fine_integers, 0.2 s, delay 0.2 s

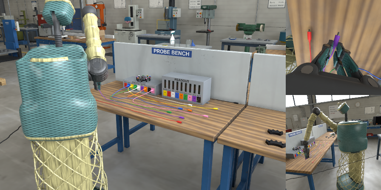R 699 -163 79, 7 6 -100, 61 -79 0, 13. Base. Camera -1618 -339 774, 94 -10 -32, -11 -99 -2
69895,-16252,7950,-29437,-10028,-1376,1263,0,0,0

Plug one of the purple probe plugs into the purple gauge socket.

69424,-23053,11646,-30789,-5416,-1255,0,12,-1,3
